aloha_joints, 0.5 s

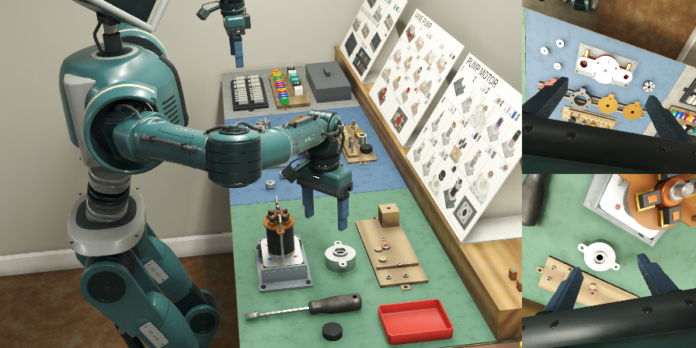R joints 103 58 -112 112 93 -78 14, 422 -261 117, 0 0 -100, -61 79 0, 78. L joints 0 116 18 120 -59 91 -146, 327 349 303, 0 0 -100, 0 100 0, 110. Torso joints 427. Base. Camera 153 -1460 845, 10 89 -45, 98 -15 -8
[-0.002, 2.032, 0.310, 2.091, -1.023, 1.585, -2.543, 1.00, 1.805, 1.010, -1.951, 1.952, 1.621, -1.358, 0.251, 0.71, 0.427, 0.000, 0.000, 0.000]

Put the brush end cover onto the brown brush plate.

[-0.003, 2.031, 0.309, 2.093, -1.025, 1.583, -2.542, 1.00, 1.686, 0.938, -2.001, 1.798, 1.561, -1.228, 0.197, 0.71, 0.429, 0.000, 0.000, 0.000]
